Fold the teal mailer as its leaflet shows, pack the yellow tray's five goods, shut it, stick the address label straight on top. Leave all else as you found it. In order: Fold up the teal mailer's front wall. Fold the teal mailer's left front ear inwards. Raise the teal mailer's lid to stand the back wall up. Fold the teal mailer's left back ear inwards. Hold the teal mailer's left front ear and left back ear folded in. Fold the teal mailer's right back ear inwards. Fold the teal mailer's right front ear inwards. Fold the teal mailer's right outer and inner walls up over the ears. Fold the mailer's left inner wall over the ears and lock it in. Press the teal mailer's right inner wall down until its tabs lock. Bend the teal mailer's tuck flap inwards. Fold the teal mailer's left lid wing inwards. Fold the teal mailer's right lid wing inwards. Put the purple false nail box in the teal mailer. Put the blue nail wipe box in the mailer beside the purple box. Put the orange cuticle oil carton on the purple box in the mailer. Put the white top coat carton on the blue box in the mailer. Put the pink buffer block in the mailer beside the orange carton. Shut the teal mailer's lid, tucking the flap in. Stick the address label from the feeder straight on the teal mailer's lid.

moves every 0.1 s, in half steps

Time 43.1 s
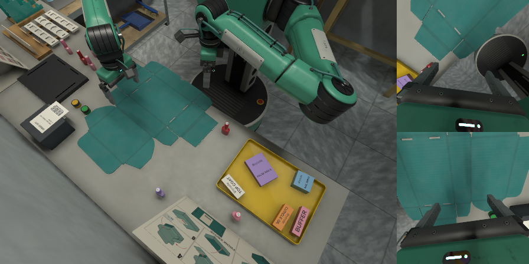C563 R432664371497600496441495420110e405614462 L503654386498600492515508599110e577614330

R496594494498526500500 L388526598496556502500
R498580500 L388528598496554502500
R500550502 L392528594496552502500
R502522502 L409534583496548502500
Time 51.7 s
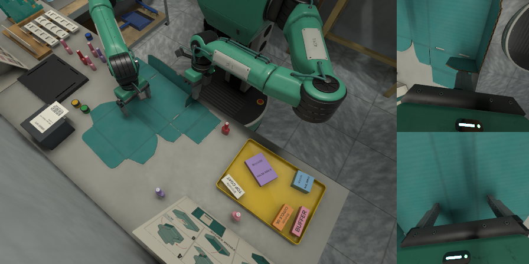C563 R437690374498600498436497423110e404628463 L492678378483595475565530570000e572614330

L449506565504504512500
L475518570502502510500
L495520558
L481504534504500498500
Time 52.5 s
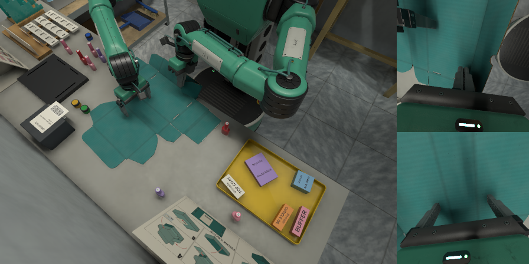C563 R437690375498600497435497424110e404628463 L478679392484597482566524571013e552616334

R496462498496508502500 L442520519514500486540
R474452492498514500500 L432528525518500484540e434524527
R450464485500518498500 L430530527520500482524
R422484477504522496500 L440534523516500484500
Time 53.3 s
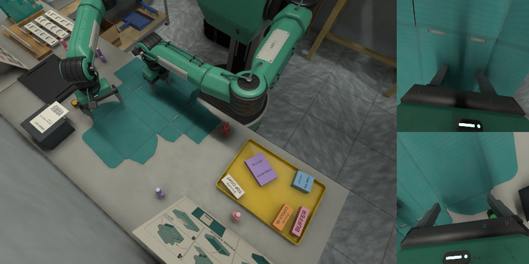C563 R408682365504600502415504447110e407625458 L458691399500600500568500573066e532626343

R460500487502510498500
R480500494
R494500498500502500500
hold
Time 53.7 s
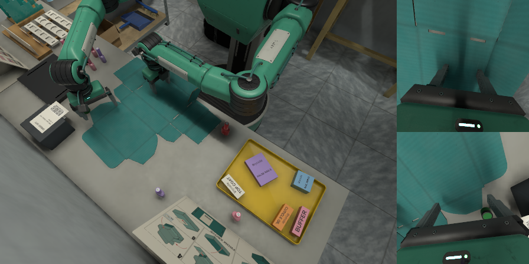C563 R404683364505600503413506450110e409625456 L458691399500600500568500573066e532626343

hold
R498520498
R496538494500498502500
R500542496
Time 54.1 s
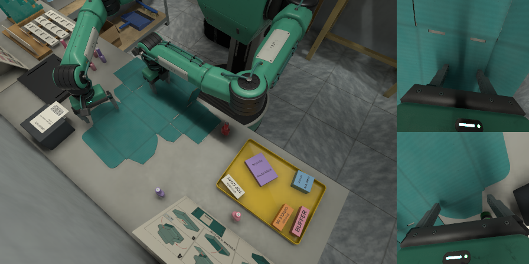C563 R404688363504600503414505450110e409627455 L458691399500600500568500573066e532626343

R504532502
R514516510
R522506514
R520500512
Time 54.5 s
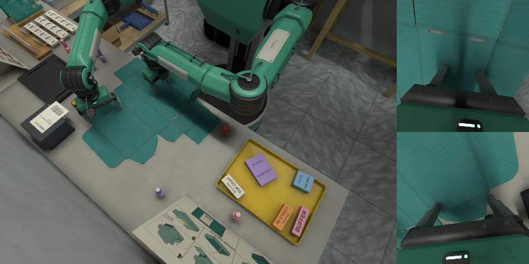C563 R406691364502600502414503450110e408629456 L458691399500600500568499573066e532626343

R512492506
R512478506502498496500
R512466508502494496500
R510456514502484496500
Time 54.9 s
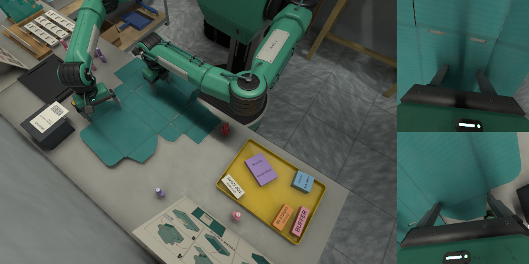C563 R406686365503600502415503447110e407627457 L458691399501600500568500573066e532626343

R510448522502474494500
R510444528502466488500
R511442532498464480500
R515446534487470466500
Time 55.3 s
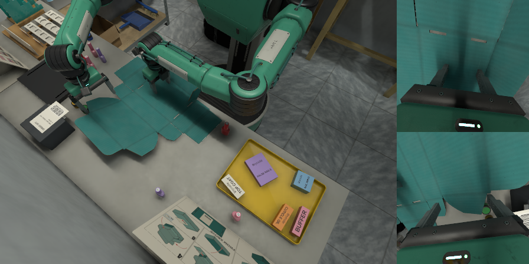C563 R406673370512599499430508429110e404622462 L459691399500600500568500573065e532626343

R521454534477482450500
R525464532471494440500
R524468526467504437500
R522468522463510439500
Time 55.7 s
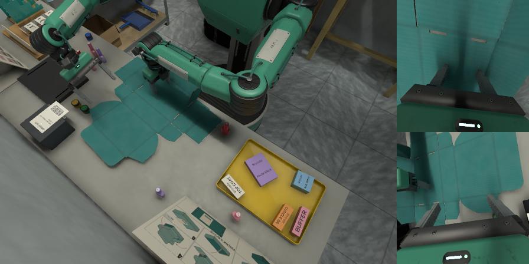C563 R411665376552582477437518424110e397631478 L459691399500600500568500573066e532626343

R524468522461514445500
R524472524465514459500
R526482522468514473483
R534498505472508494500
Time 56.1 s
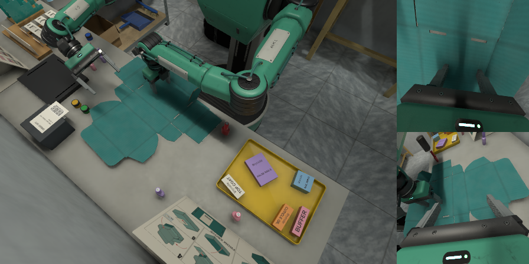C563 R416661380566558452434515427097e394644496 L459691399501600500568500573066e532626343

R540510483476502512460e500518520
R538506473482500514460e500506500
R528498478488500510460
R516496488494500506460
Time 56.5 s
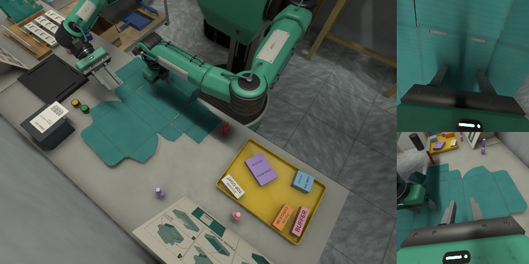C563 R424661376561557445433500426022e394647498 L459691399501600500568500573066e532627343

R506498496498500502468
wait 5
R500500500
hold
R500500498
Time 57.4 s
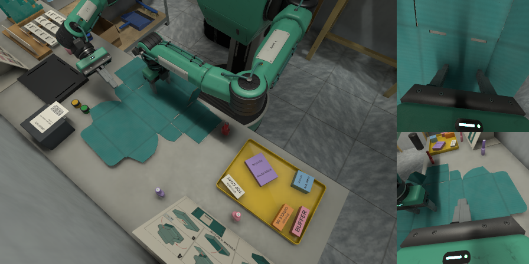C563 R424661375561557445433499426000e394647498 L459691399501600500568500573066e532627343

hold
R500500500
R498500500504502502540
R488504492516506510540
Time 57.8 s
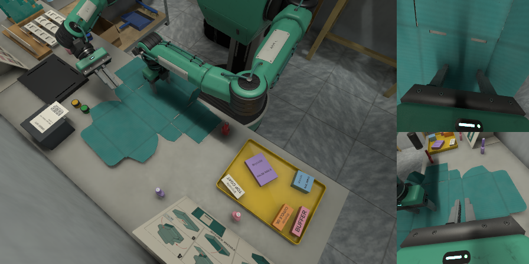C563 R423662375559560446432500426021e394646497 L459691399501600500568500573066e532627343

R476506484530510520540
R466508475544514531540
R458508471553518537540
R452506471557520541539
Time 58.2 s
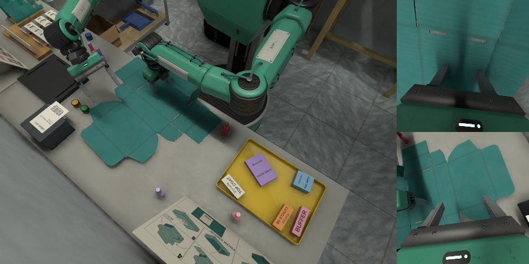C563 R415664370537587466424507436101e395632483 L459691399501600500568500573066e532627343

R450506473557520543500
R454508477551518539500
R464514481543514533500
R476544490532510525500
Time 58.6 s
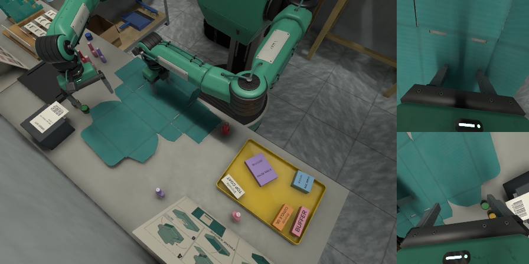C563 R406667365509600497415506448110e405619461 L459691399500600500568500573066e532627343

R488570496518506514500
R494568500
R500544500
R502522502
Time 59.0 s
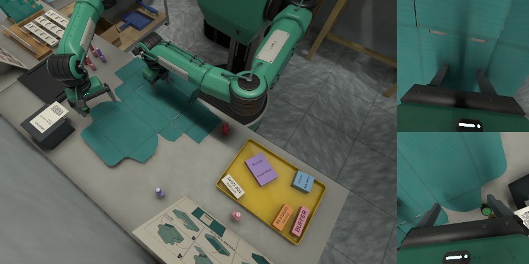C563 R405679365505600502414505450110e408623457 L459691399500600500568500573066e532627343

hold
hold
R500520494
R500540492
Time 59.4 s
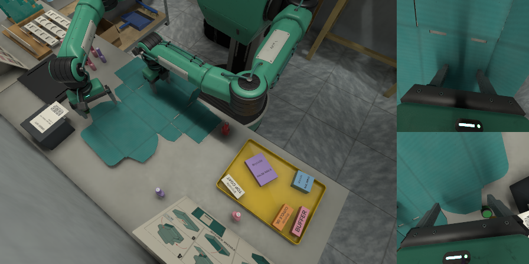C563 R404682364505600502414505450110e408624456 L458691399500600500568500573066e532627343

R502544494
R504532500
R514516508
R522502514500498502500
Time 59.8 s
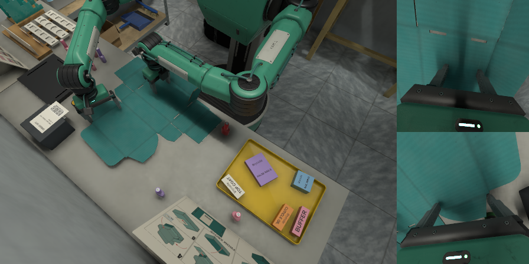C563 R406688364504600502414505450110e408628456 L458691399500600500568500573066e532627343

R514478516500490500500
R510458518502480496500
R508444526502470492500
R507442532500464488500 L500518498
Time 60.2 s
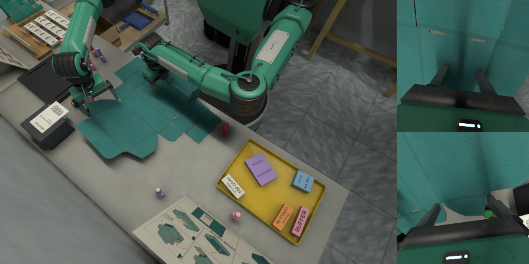C563 R406678368506600501423505436110e405624460 L459691399500600500568500573066e532626343

R511444534490468474500
R515448534481476458500
R519458534473488444500
R524464530467500435500
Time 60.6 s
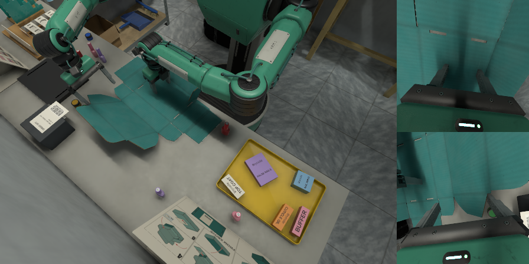C563 R409667374538591486436515425110e399626472 L459691399500600500568500573066e532627343

R528468526463508435500e473560580
R528468526461512439500e479566586 Le500504500
R526472526463514453500
R528480524467514467483
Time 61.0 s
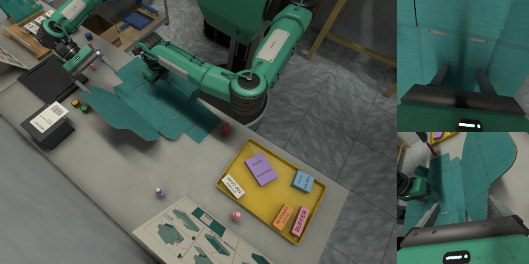C563 R415661380566563458435518426109e394640492 L458691399501600500568500573066e532626343

R536496507470508490500
R542510489476504510460
R540506477482502514460
R534500477488500510460
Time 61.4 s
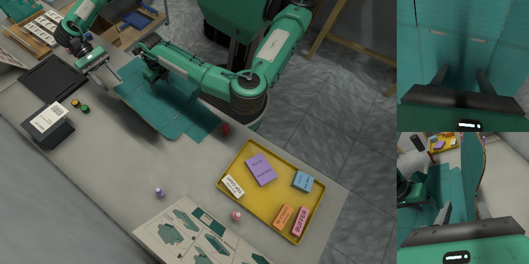C563 R422662377561557446432502426043e394646499 L458691399501600500568500573066e532626343

R520496486494498506460
R510498494498498502467
hold
hold
hold
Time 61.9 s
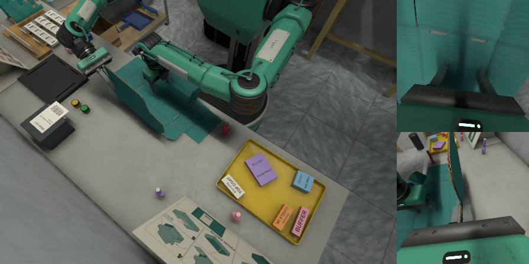C563 R424662376561557445433500426002e394646498 L458691399501600500568500573066e532626343

R510474506
R518450514500500498500
R522442516510500490500
R520446514520500480500
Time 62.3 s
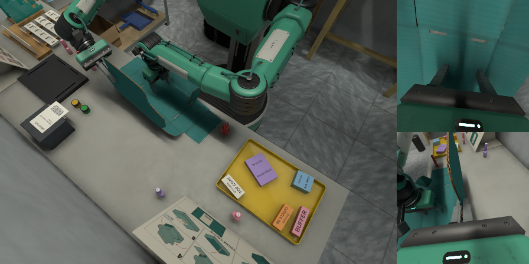C563 R426654379562557447433505426002e393642499 L458691399501600500568500573066e532626343

R514462508526500474500
R508478502530500470500
R504492498532500471500
R500500494533500469500
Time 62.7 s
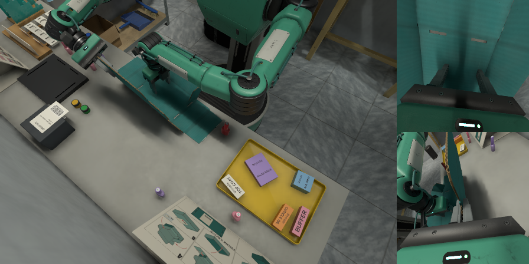C563 R427650380573555458436532430003e394640493 L458691399500600500568500573066e532626343

R496508490537500467500
R492516486539500463500
R490522484539500463500
R492522486533500469500
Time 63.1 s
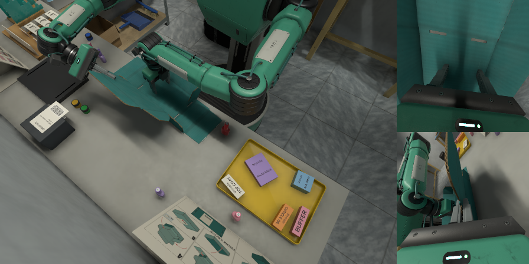C563 R424653376585545472447562442003e397642483 L458691399501600500568500573066e532626343

R510506504504500494500e500500496
R530488526474500522500
R541478539457500537500
R541478541455500541500
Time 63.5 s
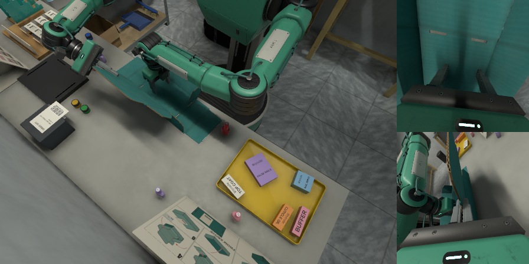C563 R428651381579551465441547435002e394640491 L458691399501600500568500573066e532626343

R537480537459500537500
R534484531467498531500
R524492520480498520500
R518500512490498510500
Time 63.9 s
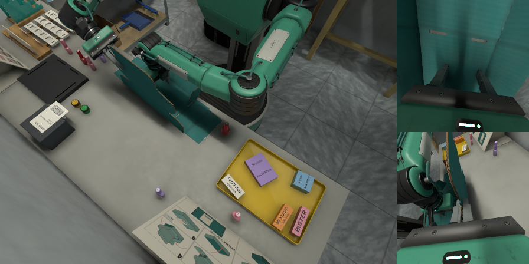C563 R434649387565557450433512427002e392640505 L458691399501600500568500573066e532626343

hold
R506504500500500500500
hold
hold
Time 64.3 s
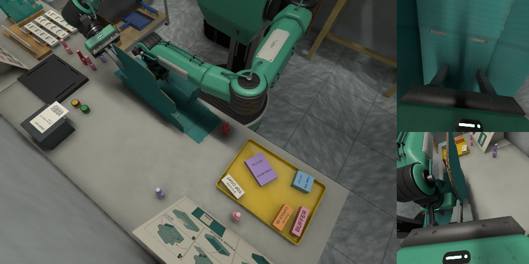C563 R435649388564557448433509426002e392640506 L458691399501600500568500573066e532626343

L506492496498500502460
L512468488496500504460
L535452465488500514460
L557450439482500522462
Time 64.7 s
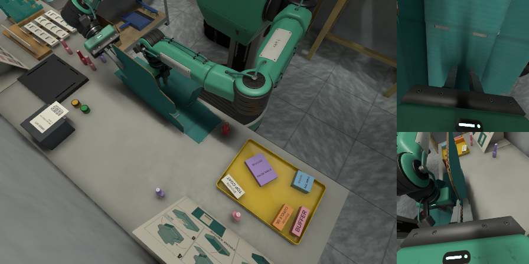C563 R434648387564557449433509426002e392640506 L461685395496600496568505573020e537622340

L567456417486502530500e619472452
L565466407495504536500e653492450
L560478403509510542500e685524459
L554486401519514546500e708546473
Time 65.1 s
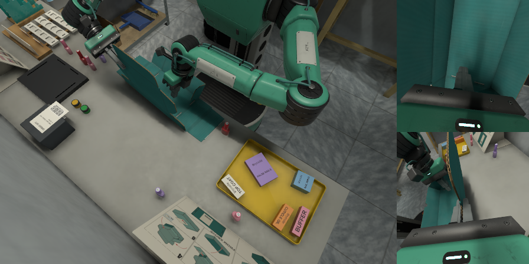C563 R435649387564557449433509426002e392640506 L475677375469595493566526570000e571620330

L550488399527514544500e698550499
R502500502 L544482397531514541500e674536517
Re500500496 L538478399533514533500
L528474402534512525500
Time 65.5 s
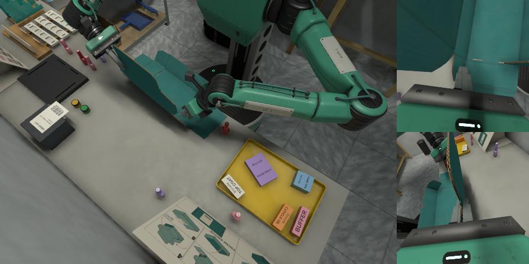C563 R435649387565557449433510426002e392640506 L485674353443580519565529570000e609628332

L499484416528510518500
L469500434518508514500
L453514465510504510500
L454526493
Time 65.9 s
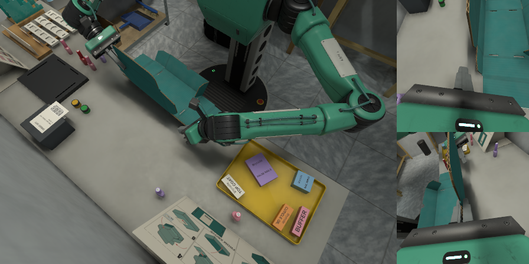C563 R435649387565557449433510427002e392640506 L481674337436569534566526571000e608634332

L462538521500500502500
L473544542496502502500
L499530544480506508500
L525512536464512515500
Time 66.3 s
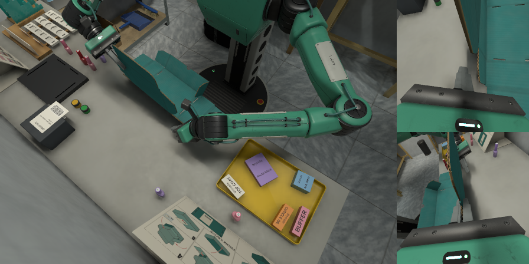C563 R435649387565557449433510426002e392640506 L475682344435569531566532568000e604637332

L537502537452514515500
L537502541444510509500
L525502548442504499500
L513504556446494491500
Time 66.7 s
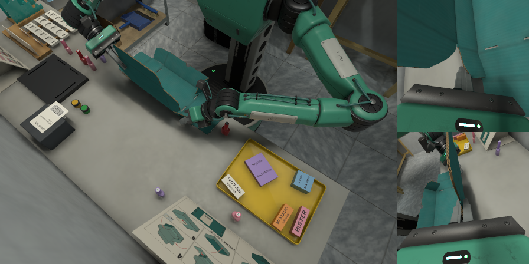C563 R436649388565558452435511425003e392639505 L483681352432573508568559543000e612634333

R498500496496506498500 L487508568468476487500
L461514575492460488500
L435520563502454488500
L419522535504454490500
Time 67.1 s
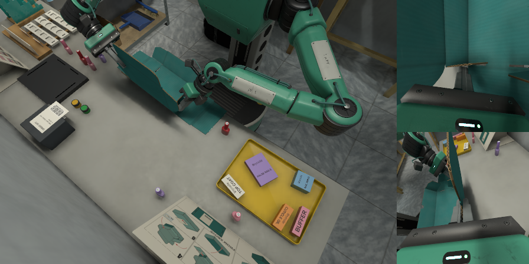C563 R435649388565558451434511426003e392639505 L477682366440578482562559552000e590637330

L432502511496464492500e372504502
L448492499488476490514e392488508
L480472508492486484511e424472507
L516450526502492480500e456458503
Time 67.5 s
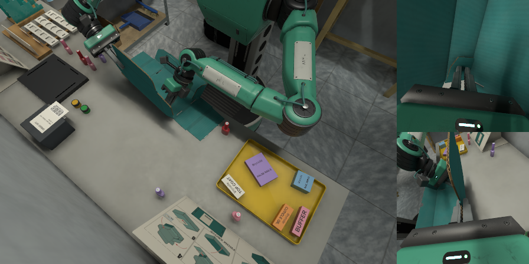C563 R434649387562558447431508428003e392639507 L466680367453582467556556561011e567635331

L545436535508494476500
L565434539514494472500
L585448539521494468500
L599464534523496466540
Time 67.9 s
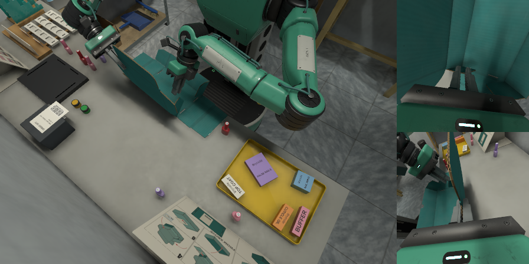C563 R435649388565556449433510426002e392640506 L479667375472592475562538568011e566625330

L582478523518498472540
L554484515514500480540
L528492508508500488540
L510496504504500496537
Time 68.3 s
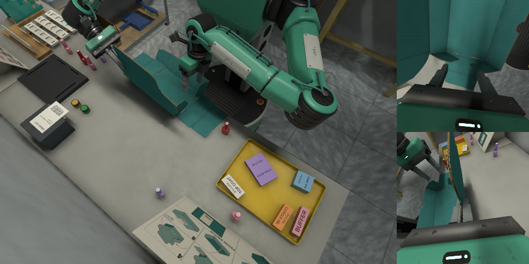C563 R435649387565556449433511426002e392640506 L492664379485598484566521572078e571623330

hold
hold
hold
hold
L480508524504500496500
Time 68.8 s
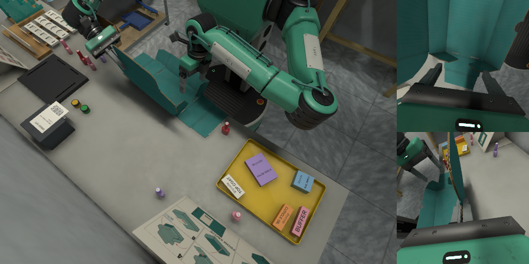C563 R435649387565556449433510426002e392640506 L492663379486598485567521572094e571623330

L455516549510500490492
L437520567514500486500e396508520
L431524575516500484476e396512528
L439536565514500488500
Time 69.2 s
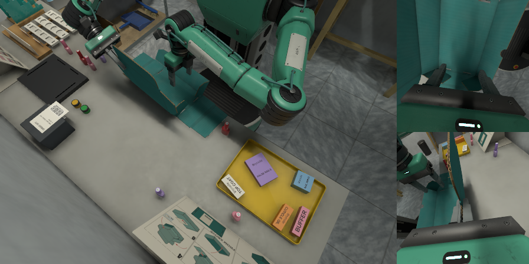C563 R435649387565556449433511426002e392640506 L479668392496600495568506573067e551625334

L455550549510500492500
L476568528506500496500
L492580510
L502570500
